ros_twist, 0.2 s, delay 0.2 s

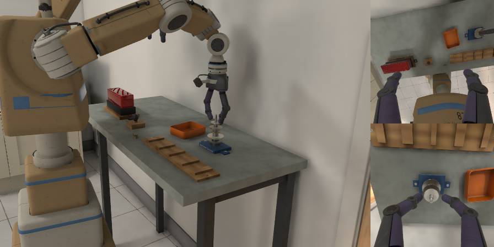R 501 -206 107, 0 0 -100, -12 99 0, 39, tips 0 -28 146, 0 27 147. L 401 81 345, 0 0 -100, 0 -100 0, 126, tips 0 75 146, 0 -74 147. Base. Camera -38 -1162 437, 39 87 -31, 91 -41 1

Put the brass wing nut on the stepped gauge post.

right_twist: {linear: {x: -0.069, y: -0.009, z: 0.053}, angular: {x: 0.00, y: 0.00, z: 0.00}}
right_gripper: {position: 0.039}
right_thumb: {thumb_x: 0.000, thumb_y: 0.000, thumb_z: 0.000}
right_index: {index_x: 0.000, index_y: 0.000, index_z: 0.000}
left_twist: {linear: {x: 0.000, y: 0.000, z: 0.000}, angular: {x: 0.00, y: 0.00, z: 0.00}}
left_gripper: {position: 0.126}
left_thumb: {thumb_x: 0.000, thumb_y: 0.000, thumb_z: 0.000}
left_index: {index_x: 0.000, index_y: 0.000, index_z: 0.000}
cmd_vel: {linear: {x: 0.000, y: 0.000}, angular: {z: 0.00}}
